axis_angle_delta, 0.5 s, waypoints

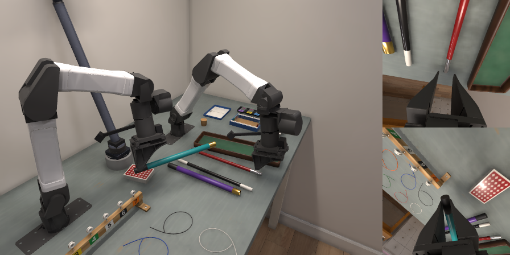R 189 -82 914, 27 -14 -95, -81 51 -30, 18. L 470 216 844, 18 0 -98, -1 100 0, 32. Camera 654 -505 1391, -47 73 -49, 84 54 0

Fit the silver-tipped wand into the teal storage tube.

right position: 0.0 0.0 0.0; gripper: 0.8
left position: 0.5 -0.1 -2.7; rotation: 0.17 0.01 -0.99 0.4
